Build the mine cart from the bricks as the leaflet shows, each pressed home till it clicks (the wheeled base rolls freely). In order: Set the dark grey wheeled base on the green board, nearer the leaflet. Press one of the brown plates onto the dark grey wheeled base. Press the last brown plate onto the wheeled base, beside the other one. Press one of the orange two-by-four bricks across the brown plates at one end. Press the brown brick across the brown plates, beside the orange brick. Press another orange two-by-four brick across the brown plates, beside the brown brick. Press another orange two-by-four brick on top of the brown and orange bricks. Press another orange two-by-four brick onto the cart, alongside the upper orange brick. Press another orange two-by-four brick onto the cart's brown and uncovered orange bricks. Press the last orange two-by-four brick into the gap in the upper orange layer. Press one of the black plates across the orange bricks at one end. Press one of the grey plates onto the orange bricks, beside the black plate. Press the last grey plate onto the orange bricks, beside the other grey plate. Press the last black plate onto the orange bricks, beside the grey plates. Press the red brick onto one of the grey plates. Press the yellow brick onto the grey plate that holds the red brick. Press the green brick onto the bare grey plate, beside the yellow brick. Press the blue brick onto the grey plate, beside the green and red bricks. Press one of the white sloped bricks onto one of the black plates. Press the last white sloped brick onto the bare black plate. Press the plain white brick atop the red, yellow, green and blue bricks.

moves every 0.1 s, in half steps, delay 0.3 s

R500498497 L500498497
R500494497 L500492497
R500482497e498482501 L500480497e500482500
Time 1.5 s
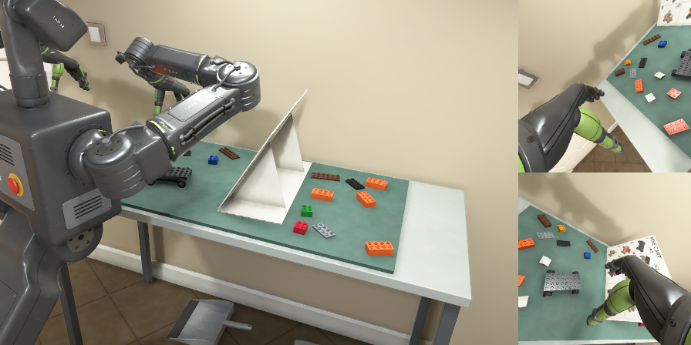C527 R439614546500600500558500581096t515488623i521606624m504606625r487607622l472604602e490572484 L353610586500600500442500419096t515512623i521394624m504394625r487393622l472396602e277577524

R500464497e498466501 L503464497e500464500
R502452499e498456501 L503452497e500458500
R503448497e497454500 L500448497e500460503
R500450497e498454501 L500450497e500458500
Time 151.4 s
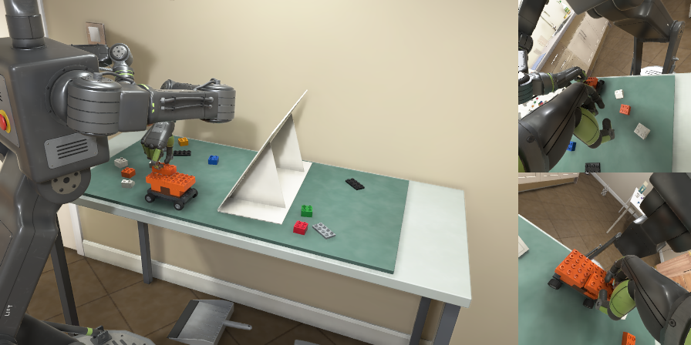C527 R432652540501600500465500406007t518531607i518563608m507545562r490543556l478542551e475590503 L395635580499600500465500594012t518472606i518434607m507456574r490460566l479461560e317588592

R501504496
R498506496
hold
hold
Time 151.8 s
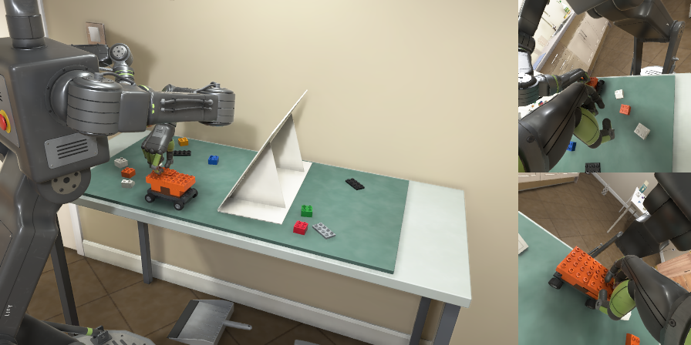C527 R432654540501600500465500406007t518531607i518563608m507545562r490543556l478542551e475591503 L395635580499600500465500594012t518472606i518434607m507456574r490460566l479461560e317588592

hold
hold
R501500496t501504498i501496498
R501498496t500500501i500499500
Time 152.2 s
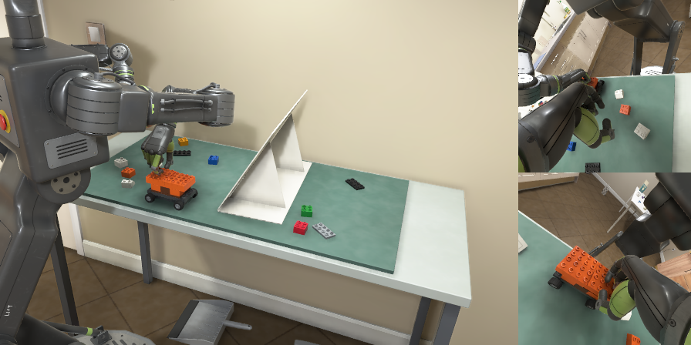C527 R432655540501600500465500406008t518531607i518563607m507545562r490543556l478542551e475591503 L395635580499600500465500594012t518472606i518434607m507456574r490460566l479461560e317588592

R500492497t500498500i500502500
R500488497t500497500i500503500
R500488497
R500494497t500499500m500499505r500500503l500500502
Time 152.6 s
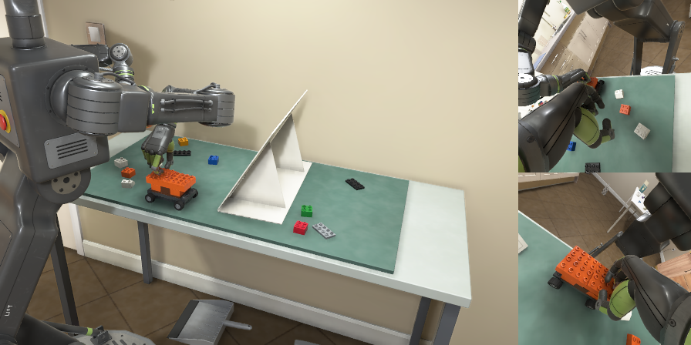C527 R432655540501600500465500406008t518531607i518562607m507545562r490543556l478542551e475591503 L395635580499600500465500594012t518472606i518434607m507456574r490460566l479461560e317588592

Rm500499506r500498506l501498505
Rm500500506r500498504l501497505
Rt500505500i500495500m500499508r500497508l501497507
R505498494
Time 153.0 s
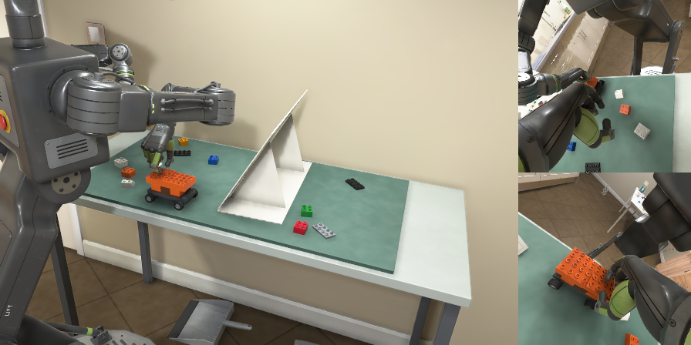C527 R432653540501600500465500406011t518528607i518565608m507544565r490543557l478542552e475590503 L395635580499600500465500594012t518472606i518434607m507456574r490460566l479461560e317588592

R510498490r500499504l500500503
R508500491t500502500i501495500
R503504494i501495500
R500510497t500502499e496500504
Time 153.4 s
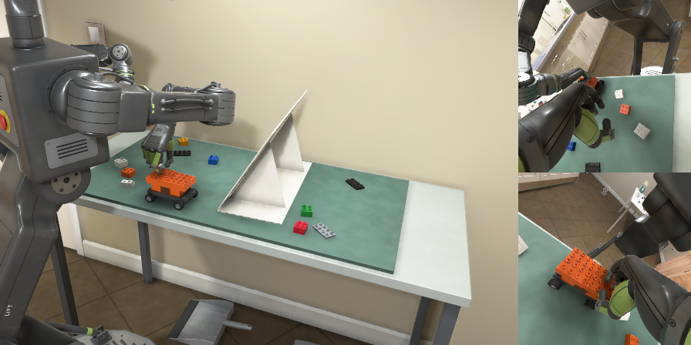C527 R433653540501600500465500406006t518532607i518562608m507543573r490540565l479539559e475590503 L395635580499600500465500594012t518472606i518434607m507456574r490460566l479461560e317588592

R500514497t500503500i500495501
R500522497i500496501
R503528497t500502501
R503530497t500502501i500498501
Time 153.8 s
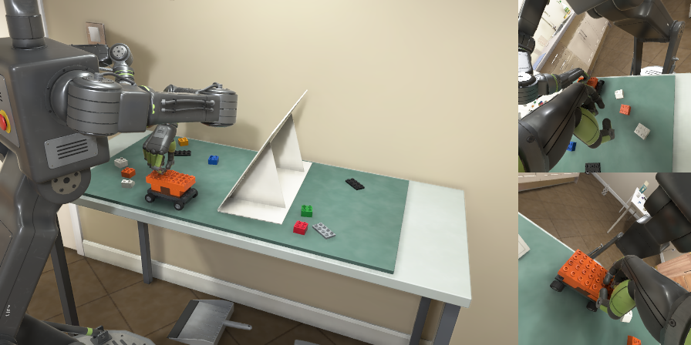C527 R434654539501600500465500406000t518535606i519556606m507543574r490540566l479539559e476590502 L395635580499600500465500594012t518472606i518434607m507456574r490460566l479461560e317589592

R504534498i500498502
Rt500501502
Rt500501503i500499504
R504520501
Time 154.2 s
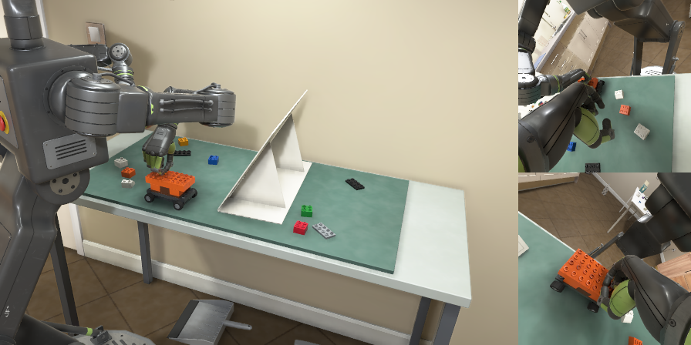C527 R433655538501600500465500406000t518538604i520552604m507543574r490540566l479539559e476591502 L395634580499600500465500594012t518472606i518434607m507456574r490460566l479461560e318589592

R504510501t500501503
R504506501t500498501i499502502
R504502501t500502499i500498500m500500498r500501498l500500499
Rt501505497i501495498m500500497r500500497l501500497
